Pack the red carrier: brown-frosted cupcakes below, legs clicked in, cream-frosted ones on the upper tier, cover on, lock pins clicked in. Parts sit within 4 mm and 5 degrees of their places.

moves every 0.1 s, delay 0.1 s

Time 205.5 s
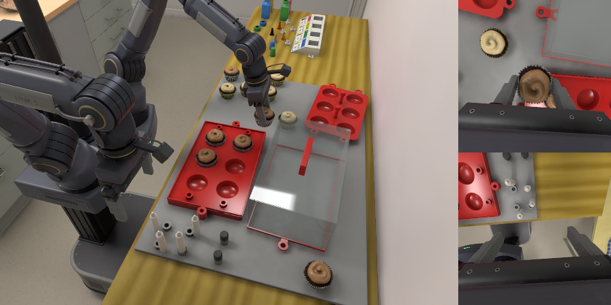C546 R455634350500600500474500403110e380572372 L529668449525597493474500403056e457580496

L467503453500500500500
L466506453
L468510455500500500497
L472516461
L478520470
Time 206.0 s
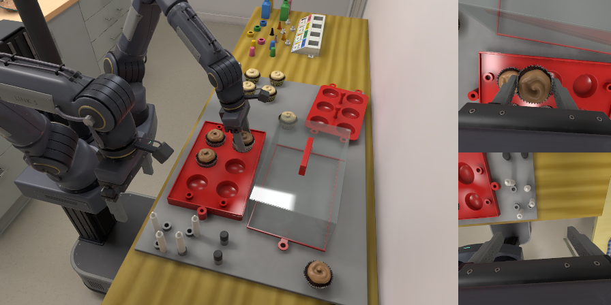C546 R455634350500600500474500403110e380572372 L513672424525597494474500403059e453579483

L487518483500500500509
L494514493
L498507499
hold
hold
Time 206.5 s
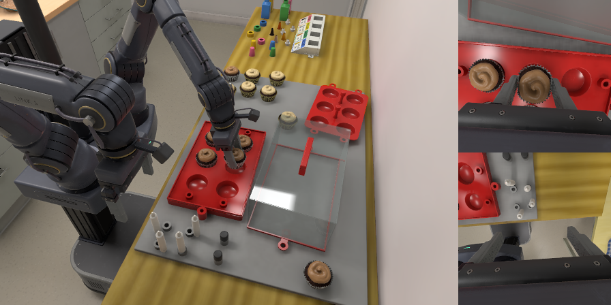C546 R456634349500600500474500403110e380572372 L508679417525597494474501403058e453582474

hold
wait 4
L500499502
hold
hold
hold
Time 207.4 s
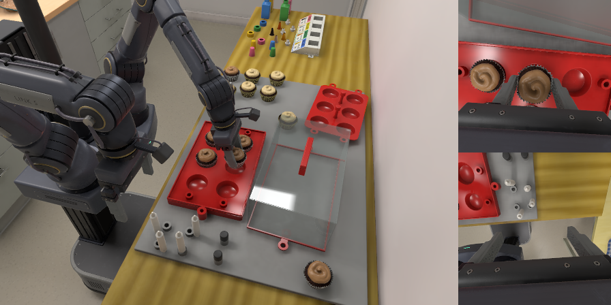C546 R455634350500600500474500403110e380572372 L508679417525597494474500403058e453582475

L499505501499500500500
L500511502
L500516502
L500516502
L499514502
L499509501500500499517
